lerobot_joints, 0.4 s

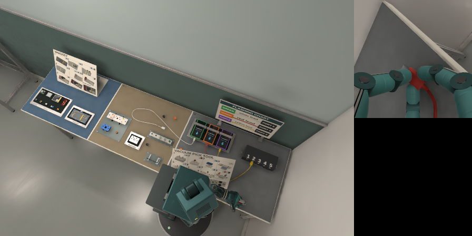R joints -68 -17 89 -95 -67 -70, 359 164 41, 73 3 -68, -68 -2 -74, 12, tips 0 -11 150, 14 8 152, -14 8 152. Torso joints 825. Base. Camera 53 -122 1848, -18 36 -91, 92 38 -3
{"j1.pos": -68.4, "j2.pos": -17.4, "j3.pos": 88.5, "j4.pos": -95.3, "j5.pos": -66.7, "j6.pos": -70.5, "grip.pos": 8, "thumb_x.pos": 0.0, "thumb_y.pos": -11.0, "thumb_z.pos": 149.6, "index_x.pos": 13.6, "index_y.pos": 7.8, "index_z.pos": 152.0, "middle_x.pos": -14.5, "middle_y.pos": 8.4, "middle_z.pos": 151.6, "t1.pos": 825.0, "forward.pos": 0.0, "left.pos": 0.0, "turn_left.pos": 0.0}

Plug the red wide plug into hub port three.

{"j1.pos": -67.2, "j2.pos": -17.1, "j3.pos": 88.5, "j4.pos": -95.5, "j5.pos": -64.9, "j6.pos": -70.8, "grip.pos": 0, "thumb_x.pos": 0.0, "thumb_y.pos": -2.4, "thumb_z.pos": 145.0, "index_x.pos": -4.9, "index_y.pos": -2.7, "index_z.pos": 141.0, "middle_x.pos": 3.0, "middle_y.pos": -1.6, "middle_z.pos": 141.2, "t1.pos": 825.0, "forward.pos": 0.0, "left.pos": 0.0, "turn_left.pos": 0.0}
